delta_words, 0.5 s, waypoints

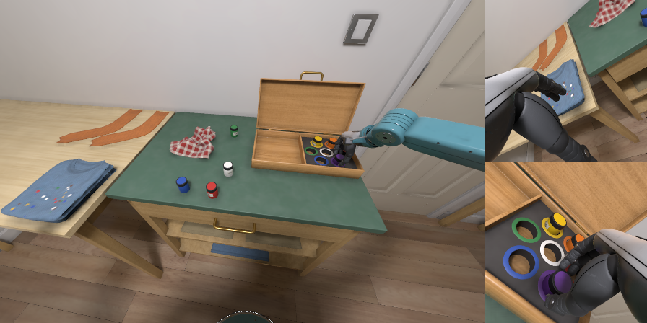R 363 411 440, 0 100 0, 13 0 99, 44, tips 15 18 124, 22 76 126, 4 76 125. L -495 268 62, 0 100 0, 12 0 -99, 96, tips 15 12 123, 21 -106 124, 4 -106 125. Base. Head -7 45. Camera 468, 0 70 71, 100 0 0

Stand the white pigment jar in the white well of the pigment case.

R left 54 up 46 near 3 tipaway 0 open 10t500495500i500505500m500505500 L right 0 B500500500 E501500
